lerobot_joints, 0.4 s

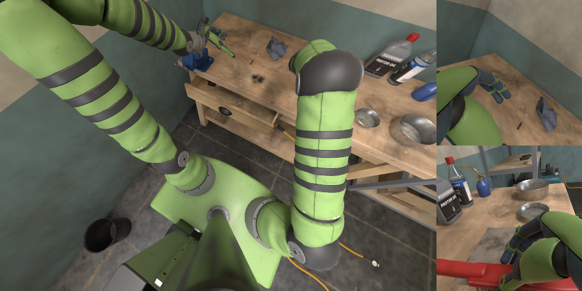R joints -50 63 -43 85 130 -47 -16, 785 -106 109, 65 -6 -76, -3 -100 5, 35, tips 14 20 147, 24 69 144, 6 70 144. L joints 12 -2 -4 135 -26 -18 71, 590 316 254, 59 -61 -53, -69 -72 5, 118, tips 15 27 141, 23 -110 144, 6 -110 144. Torso joints 481. Camera 21 30 688, 31 18 -93, 51 -86 0
{"right_j1.pos": -49.7, "right_j2.pos": 63.4, "right_j3.pos": -42.9, "right_j4.pos": 84.6, "right_j5.pos": 130.1, "right_j6.pos": -46.7, "right_j7.pos": -15.8, "right_grip.pos": 29, "right_thumb_x.pos": 13.6, "right_thumb_y.pos": 19.7, "right_thumb_z.pos": 147.3, "right_index_x.pos": 23.5, "right_index_y.pos": 68.7, "right_index_z.pos": 143.7, "right_middle_x.pos": 6.4, "right_middle_y.pos": 70.2, "right_middle_z.pos": 144.2, "left_j1.pos": 11.9, "left_j2.pos": -1.8, "left_j3.pos": -3.8, "left_j4.pos": 134.5, "left_j5.pos": -26.4, "left_j6.pos": -17.9, "left_j7.pos": 70.6, "left_grip.pos": 100, "left_thumb_x.pos": 15.1, "left_thumb_y.pos": 27.5, "left_thumb_z.pos": 140.9, "left_index_x.pos": 23.2, "left_index_y.pos": -110.2, "left_index_z.pos": 143.8, "left_middle_x.pos": 6.1, "left_middle_y.pos": -110.3, "left_middle_z.pos": 143.7, "t1.pos": 480.8}

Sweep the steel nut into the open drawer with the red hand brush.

{"right_j1.pos": -56.1, "right_j2.pos": 59.0, "right_j3.pos": -52.5, "right_j4.pos": 104.3, "right_j5.pos": 121.6, "right_j6.pos": -37.9, "right_j7.pos": -5.6, "right_grip.pos": 17, "right_thumb_x.pos": 19.5, "right_thumb_y.pos": 50.7, "right_thumb_z.pos": 145.3, "right_index_x.pos": 21.0, "right_index_y.pos": 47.6, "right_index_z.pos": 136.4, "right_middle_x.pos": 6.0, "right_middle_y.pos": 56.6, "right_middle_z.pos": 139.4, "left_j1.pos": 11.9, "left_j2.pos": -1.8, "left_j3.pos": -3.8, "left_j4.pos": 134.5, "left_j5.pos": -26.3, "left_j6.pos": -17.9, "left_j7.pos": 70.5, "left_grip.pos": 100, "left_thumb_x.pos": 15.1, "left_thumb_y.pos": 27.5, "left_thumb_z.pos": 140.9, "left_index_x.pos": 23.2, "left_index_y.pos": -110.2, "left_index_z.pos": 143.8, "left_middle_x.pos": 6.1, "left_middle_y.pos": -110.3, "left_middle_z.pos": 143.7, "t1.pos": 480.6}
